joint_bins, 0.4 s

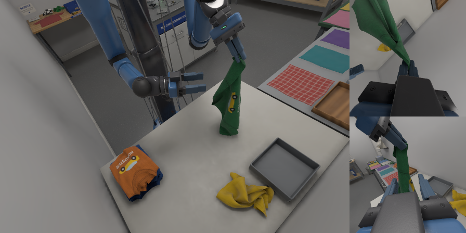R joints 6 -22 124 78 -63 -73, 425 -59 367, 58 81 -8, 81 -58 0, 56. L joints -32 15 134 -23 -112 141, 499 52 444, 65 3 -76, 62 57 55, 7. Torso joints 839. Base. Camera 790 -385 796, -56 28 -78, 61 78 -16

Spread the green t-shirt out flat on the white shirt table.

136 136 123 132 110 128 152 129 123 133 132 137 90 21 128 128 128 128
